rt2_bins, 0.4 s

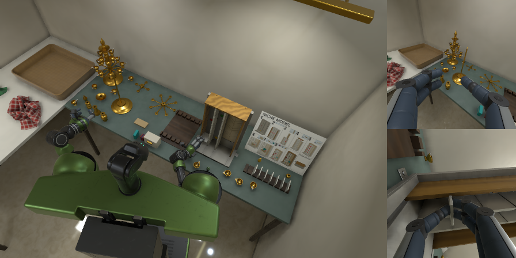R 643 -208 896, 82 -57 9, -6 8 100, 0, tips 0 -8 144, 12 8 146, -12 7 146. L 501 436 1221, 91 25 -35, 26 -97 0, 34, tips 0 26 145, 12 -25 147, -12 -25 146. Base. Camera -217 -183 2276, 56 2 -83, 14 -99 6

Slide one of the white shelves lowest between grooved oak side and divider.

0 126 129 128 128 128 128 244 128 109 137 128 145 134 128 146 135 128 128 128 128 128 128 187 128 128 128 128 128 128 128 128 128 128 128 128
